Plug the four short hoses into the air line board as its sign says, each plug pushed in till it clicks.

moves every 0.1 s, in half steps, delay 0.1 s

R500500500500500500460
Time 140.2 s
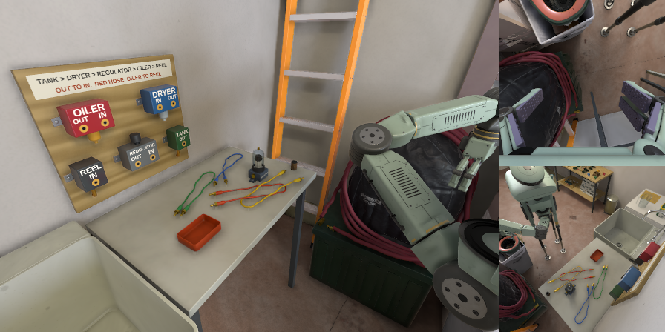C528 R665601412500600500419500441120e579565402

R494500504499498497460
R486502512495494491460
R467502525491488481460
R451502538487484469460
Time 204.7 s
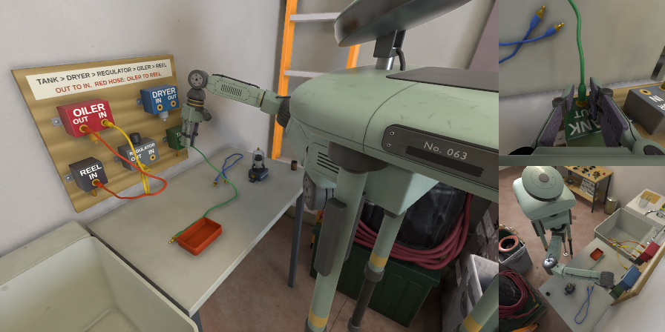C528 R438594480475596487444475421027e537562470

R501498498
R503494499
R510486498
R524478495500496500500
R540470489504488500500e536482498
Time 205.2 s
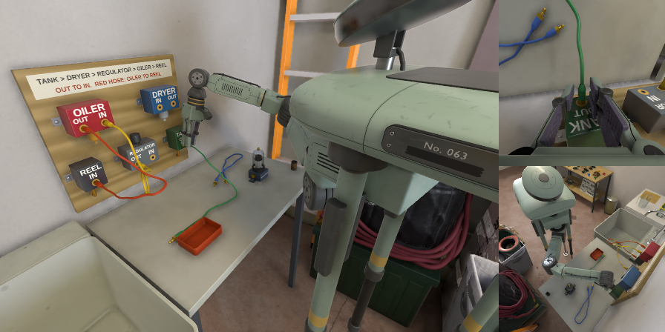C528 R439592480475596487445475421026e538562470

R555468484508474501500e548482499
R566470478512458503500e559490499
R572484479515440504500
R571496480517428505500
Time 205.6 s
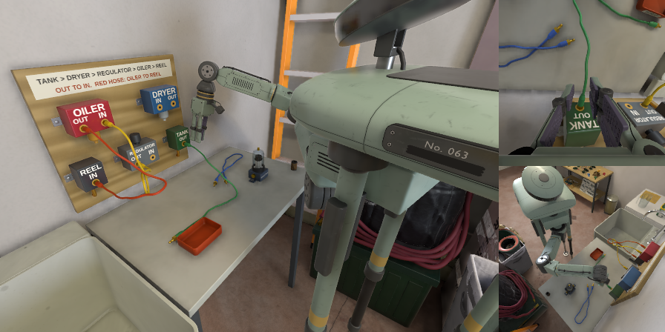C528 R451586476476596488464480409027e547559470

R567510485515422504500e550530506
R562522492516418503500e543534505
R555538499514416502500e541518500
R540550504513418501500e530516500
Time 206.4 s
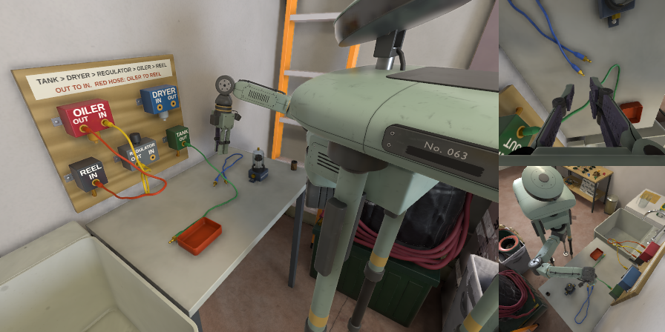C528 R469601476487598487570500428027e562569471

R479570513510420496500e461530510
R475570513509428495500e459534509
R477564508506444496500e465532507
R483560504505460498500e476528505
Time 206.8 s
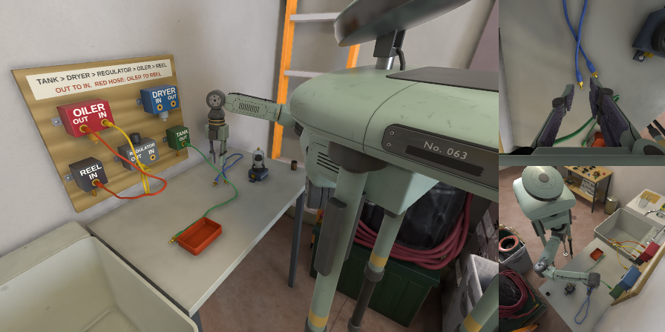C528 R464616479497599489597500475027e555574473

R491546501503480499500e490520502
R496534498502492501500
R498516499
R500504500500500500500
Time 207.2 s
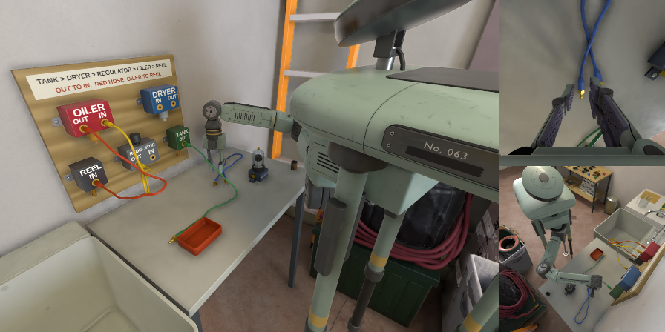C528 R463624479499600490599500488027e551579474

hold
hold
R498510499502500501497
R496520498504500502500
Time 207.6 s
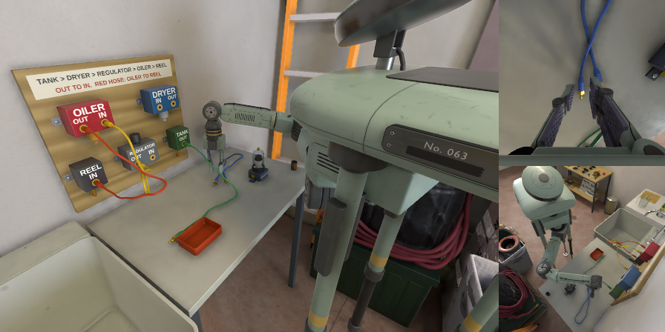C528 R463625479499600490599500488027e551579474

R497536497504502500500
R498544495
R500542496
R499532497e504510500
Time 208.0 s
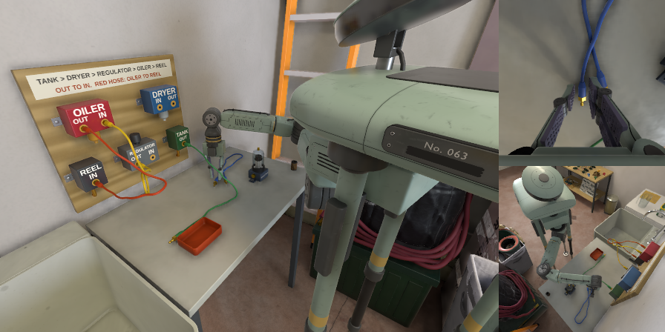C528 R462632478499600493599500487023e552583474

R500516500
hold
hold
R500502500500500500476
hold
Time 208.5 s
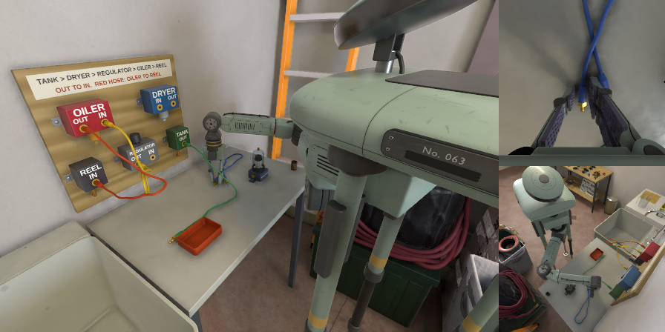C528 R462635478499600493599500487023e552584474

hold
hold
hold
hold
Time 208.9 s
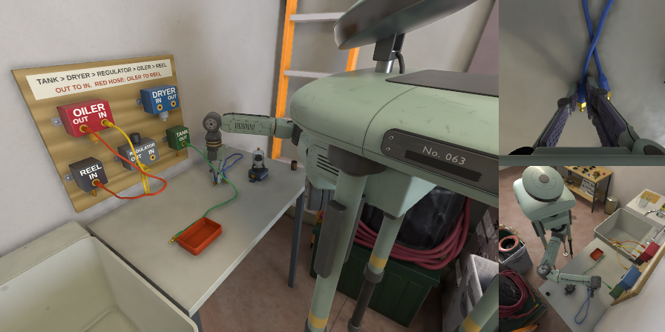C528 R462635478499600493599500487014e552584474

hold
hold
R499492502
R501482507
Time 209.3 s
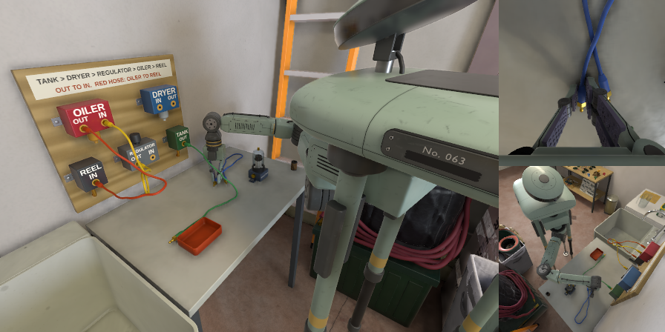C528 R462635478499600493599500487013e552584474

R507462520499500502500
R514444534
R518422549497506501500e506460496
R518404555497512501500e501446494
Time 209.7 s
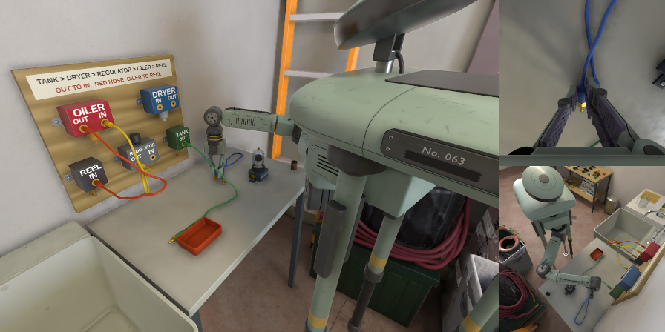C528 R463628481498600492599501487013e553581474

R511388546497520503500e497420488
R502376531497530503500e490410483
R491368511494538504500e484420480
R483368493491544507500e479436482
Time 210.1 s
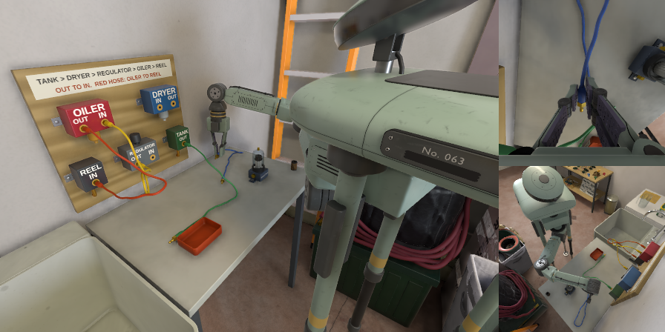C528 R466606491496599490596502474013e552567471

R476370479483548510500e477446483
R471376470476548511500e475454483
R467380464469546513500e472462484
R465380459463546515500e470474489
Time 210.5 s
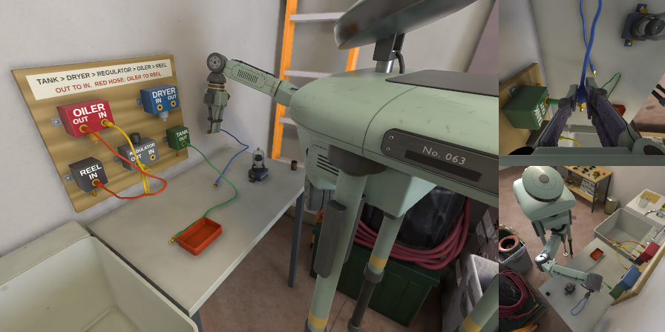C528 R461580488485597482583502444013e548555468

R465382455460546513500e470478489
R464384452456546512500e471476487
R461384449453544508500e470470483
R461388444455544505500e472474484
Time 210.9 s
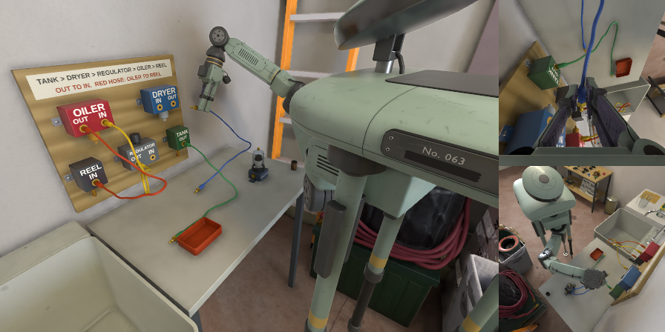C528 R454555478468587464561490421013e542549465

R462396436460542498500e469484487
R464410426465542491500e472488488
R471444416471540486500e490500498
R480486409477540482500e508518512
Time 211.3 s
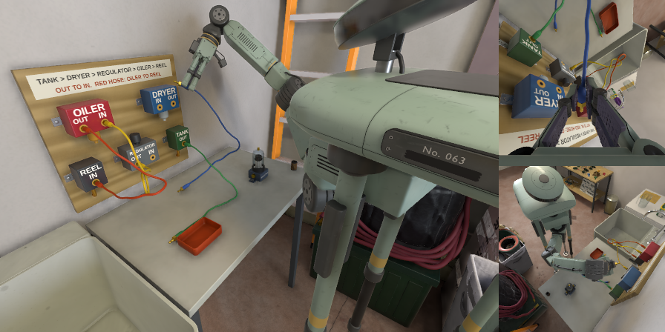C528 R447533466455576452535465413013e535545462

R487538414484540476500e526534522
R492578423491540470500
R489610434500540465500
R485624448508542462500e509520510
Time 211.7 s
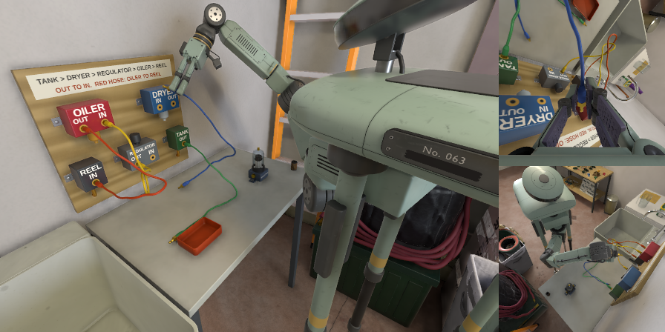C528 R443538448454578457503453412013e539549464

R479632463513544460500
R473634471516544461500e469512502
R468632482519540467500e460510498
R463626495518532473500e448522500
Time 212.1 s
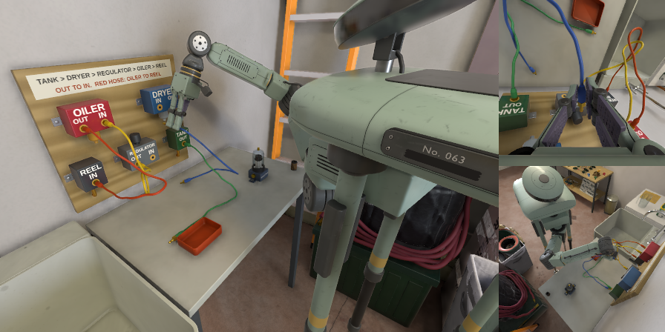C528 R439564439467591476464464414013e538551465

R455620509518524479500e438534502
R449604517515514485500e439536500
R447578523510506491500e448524495
R451550527506504496500
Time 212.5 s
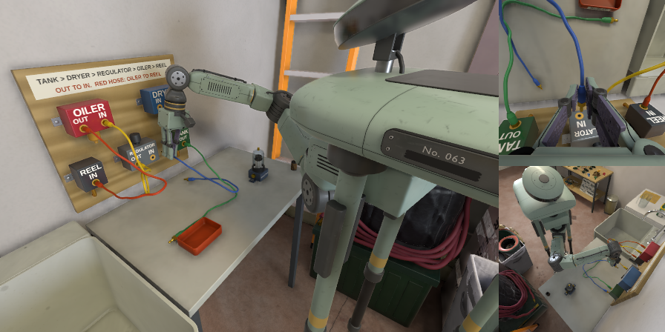C528 R430588440479598492445482419013e526557465

R461526525504502500500
R474510519
R487500510
R496498505500500500500
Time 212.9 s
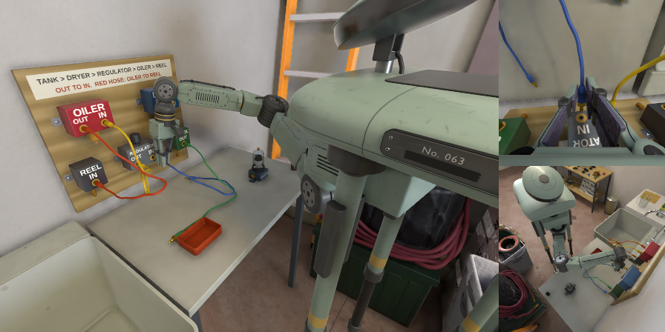C528 R422595444481598495443485419013e519559464

hold
hold
hold
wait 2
R498498499
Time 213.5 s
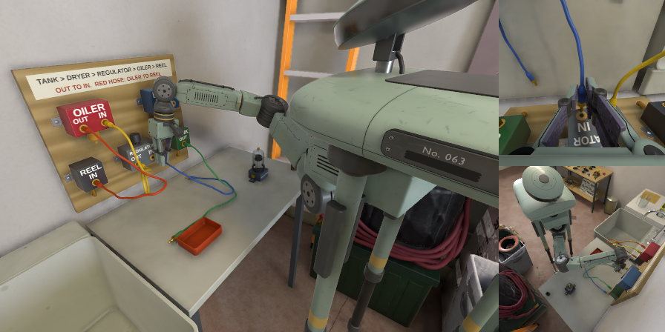C528 R422595445481598496443485419013e519559464

R496496500
R492496503501500498500
R488498508
R484500513
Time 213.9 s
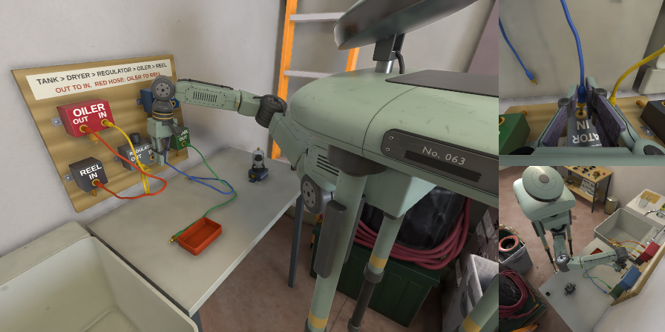C528 R420595445482598496443486419013e518559463

R481502514
R481502514501500503500
R481500514503500503500
R478500515504502506500
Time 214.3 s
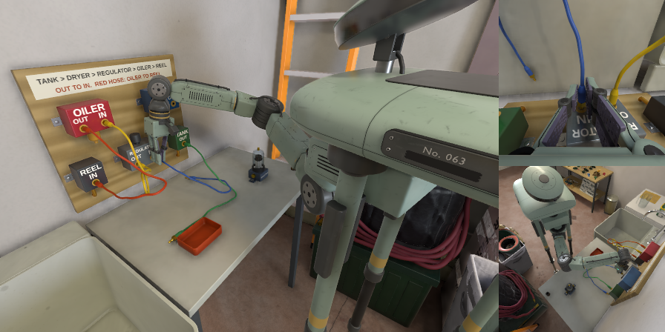C528 R417595448482598496443486419013e515560462

R478500515504502506500
R478502515
R484500513504500506500
hold
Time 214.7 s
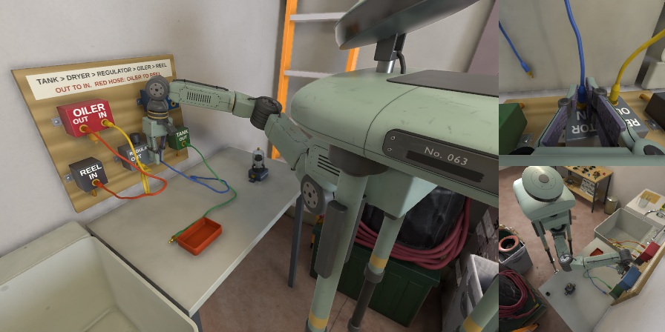C528 R415595449481598497443487419013e513560461

hold
hold
hold
hold
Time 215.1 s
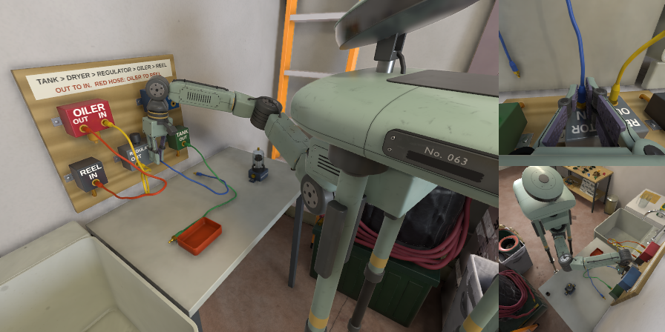C528 R415595449481598497444487418013e513560462

hold
hold
R487500510502502505500
R494500504499502502500
R500498500498500499500
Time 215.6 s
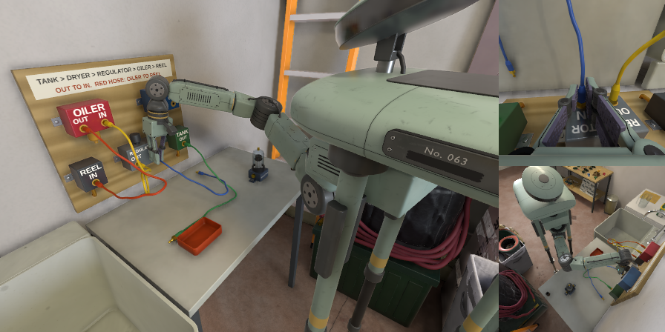C528 R415595449481598497444487419013e513560462

R503498499498500499500
R501498498498500499512
hold
hold
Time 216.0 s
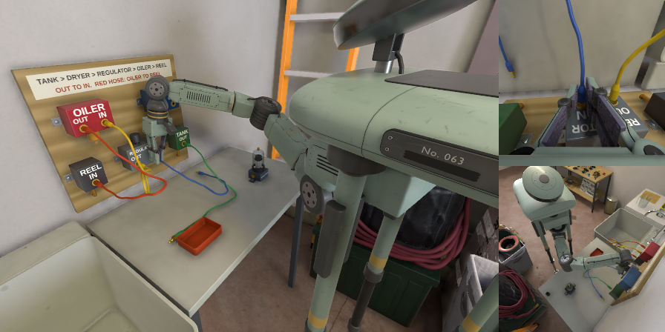C528 R415595449482598496443486419016e513560462

R502500501
hold
R504494500
R509484499
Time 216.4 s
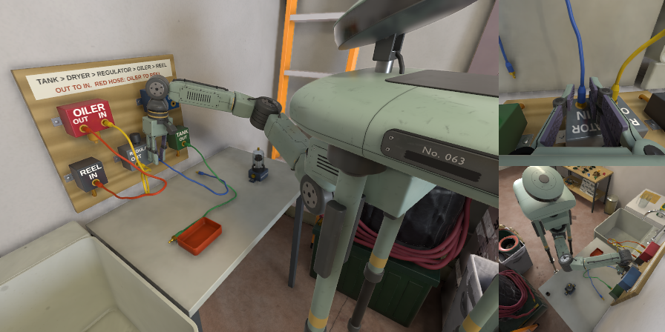C528 R416595449482598496443486419025e513560462

R523470503497500501500
R541458511495500502500e539482510
R565450530490502504500e566486519
R583448551485502504500e579496525
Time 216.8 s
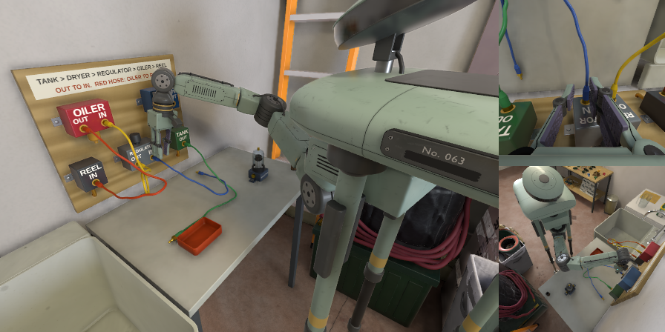C528 R422588450481598493443484419025e517558463

R594460571483502504500e584510527
R598472587484502502500e583516525
R595492597486504498500e572520520
R590508606489504495500e559520514
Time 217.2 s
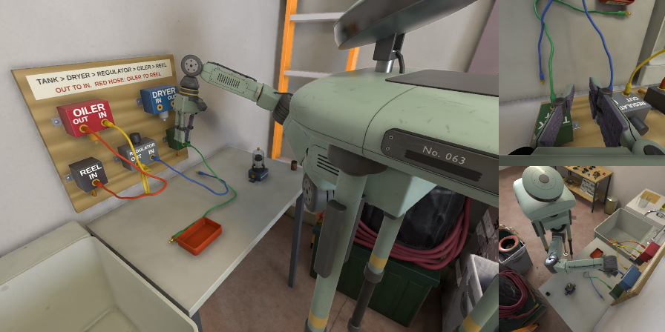C528 R441580465478596484443473423025e534559468

R575534604494504493500e543524512
R561556602498504490500e528528510
R537582587498504490500e511538511
R513602571497504492500e497550512
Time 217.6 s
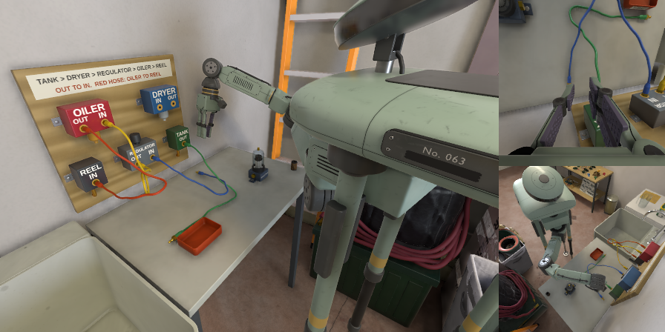C528 R455588486482596479439473426025e544564471

R489620547496504494500e482558512
R470624524493504497500e479560508
R464616504494502498500
R468594493496502498500
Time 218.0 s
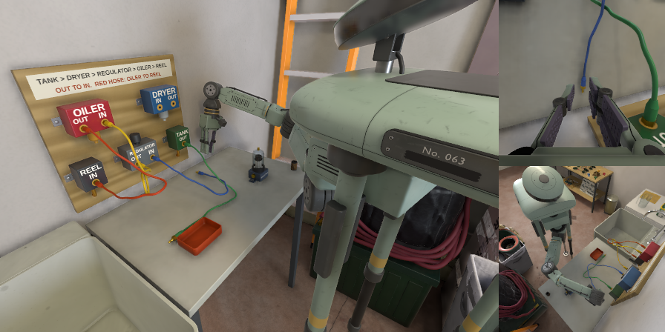C528 R452612494485596475436471429025e541575473

R481566490
R489540491
R495518496
hold
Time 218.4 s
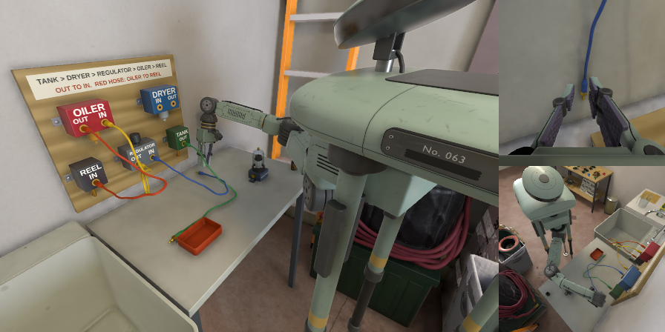C528 R448624493485596474436471429025e539584473

R500500500
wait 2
R494508498
R490518493499502497500
R485532489500504496500
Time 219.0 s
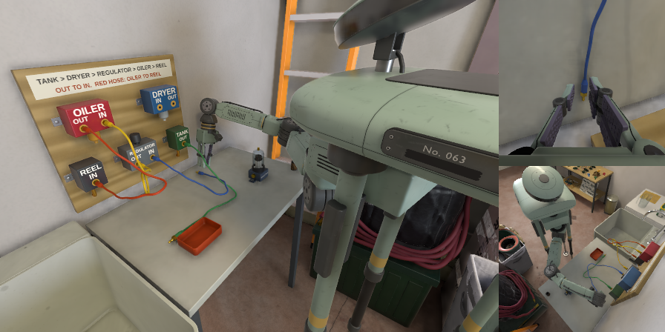C528 R448625493485596475436471429025e539584473

R483540488500506496500e490510498
R488538488
R493530491501502498500
R498514495
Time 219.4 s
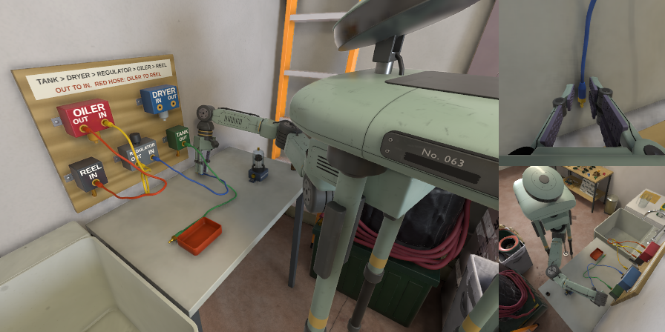C528 R445632490487596475433473431025e537587473

hold
hold
R500500500500500500475
hold
